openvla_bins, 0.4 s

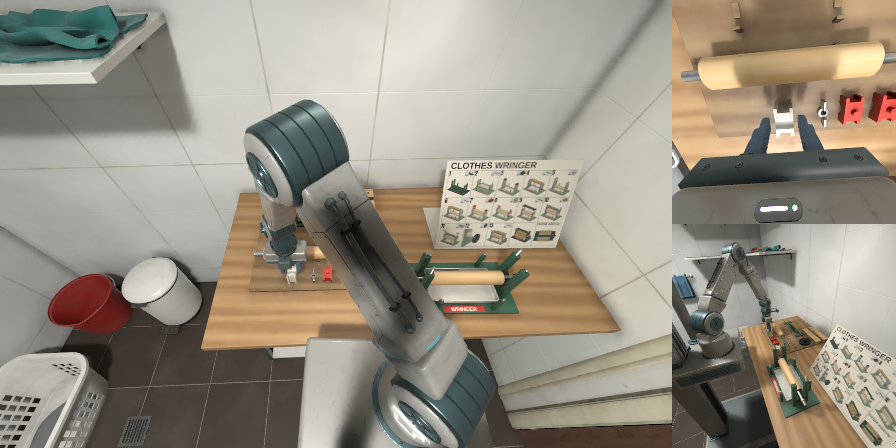R -137 136 817, 0 61 79, 100 -2 2, 39. Base. Camera 1567, 0 -62 -78

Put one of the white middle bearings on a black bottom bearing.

128 132 133 128 128 128 90 128 128 128
